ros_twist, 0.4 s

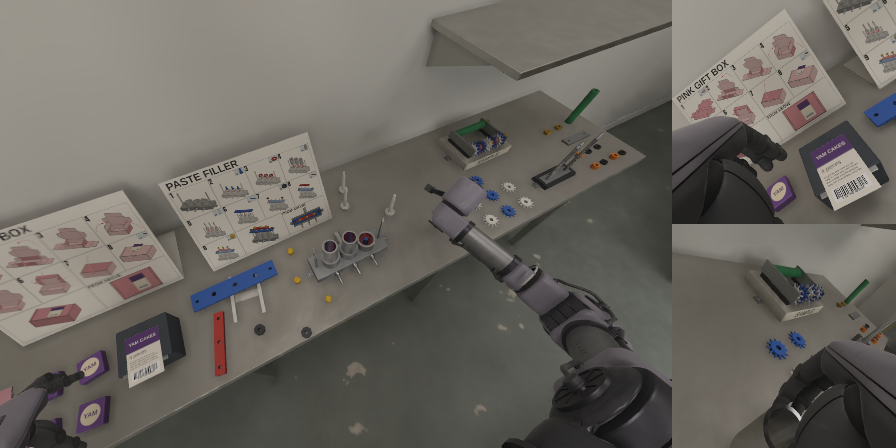R 409 -592 103, 1 0 -100, 27 -96 0, 35, tips 15 21 124, 23 71 125, 5 71 125, -12 41 57, -28 40 51. L 443 359 216, 0 0 -100, -100 0 0, 96, tips 15 12 123, 26 -105 124, 5 -106 125, -16 -106 122, -40 -102 103. Base. Head -34 58. Camera 217 -38 776, 44 -30 -85, -56 -83 0

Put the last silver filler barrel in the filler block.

right_twist: {linear: {x: 0.040, y: 0.129, z: 0.119}, angular: {x: -0.04, y: -0.05, z: 0.86}}
right_gripper: {position: 0.021}
right_thumb: {thumb_x: 0.000, thumb_y: 0.000, thumb_z: 0.000}
right_index: {index_x: 0.000, index_y: 0.000, index_z: 0.000}
right_middle: {middle_x: 0.000, middle_y: 0.000, middle_z: 0.000}
right_ring: {ring_x: 0.000, ring_y: 0.003, ring_z: -0.003}
right_little: {little_x: 0.000, little_y: 0.000, little_z: 0.000}
left_twist: {linear: {x: 0.000, y: 0.000, z: 0.000}, angular: {x: 0.00, y: 0.00, z: 0.00}}
left_gripper: {position: 0.096}
left_thumb: {thumb_x: 0.000, thumb_y: 0.000, thumb_z: 0.000}
left_index: {index_x: 0.000, index_y: 0.000, index_z: 0.000}
left_middle: {middle_x: 0.000, middle_y: 0.000, middle_z: 0.000}
left_ring: {ring_x: 0.000, ring_y: 0.000, ring_z: 0.000}
left_little: {little_x: 0.000, little_y: 0.000, little_z: 0.000}
cmd_vel: {linear: {x: 0.000, y: 0.000}, angular: {z: 0.000}}
head: {pan: 0.00, tilt: 0.00}
